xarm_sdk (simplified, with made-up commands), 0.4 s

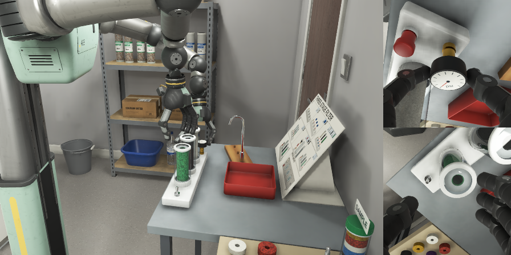R 402 -50 1074, 4 3 -100, 74 67 4, 65, tips 0 -42 145, 23 40 147, 0 40 146, -23 40 147. L 494 199 933, 5 -34 -94, 99 15 0, 36, tips 0 29 145, 23 -102 129, 0 -25 146, -23 -102 129. Base. Camera 414 -976 1429, 3 94 -34, 100 -3 0
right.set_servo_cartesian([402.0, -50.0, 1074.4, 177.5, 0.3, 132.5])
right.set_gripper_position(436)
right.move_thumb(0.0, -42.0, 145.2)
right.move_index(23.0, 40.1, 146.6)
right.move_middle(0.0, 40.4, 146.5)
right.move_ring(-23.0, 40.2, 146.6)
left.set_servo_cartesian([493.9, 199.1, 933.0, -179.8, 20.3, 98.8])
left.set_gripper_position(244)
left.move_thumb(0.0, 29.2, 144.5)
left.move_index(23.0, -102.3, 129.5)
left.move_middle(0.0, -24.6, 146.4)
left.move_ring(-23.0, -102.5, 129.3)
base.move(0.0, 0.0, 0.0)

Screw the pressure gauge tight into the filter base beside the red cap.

right.set_servo_cartesian([402.1, -50.1, 1074.3, 177.4, 0.2, 132.5])
right.set_gripper_position(435)
right.move_thumb(0.0, -41.9, 145.3)
right.move_index(23.0, 40.7, 146.9)
right.move_middle(0.0, 40.0, 146.5)
right.move_ring(-23.0, 40.0, 146.7)
left.set_servo_cartesian([495.1, 199.0, 932.8, -179.8, 20.5, 72.3])
left.set_gripper_position(124)
left.move_thumb(0.0, 6.2, 136.5)
left.move_index(23.0, -92.8, 137.5)
left.move_middle(0.0, 6.4, 132.9)
left.move_ring(-23.0, -92.6, 137.7)
base.move(0.1, 0.2, 0.0)
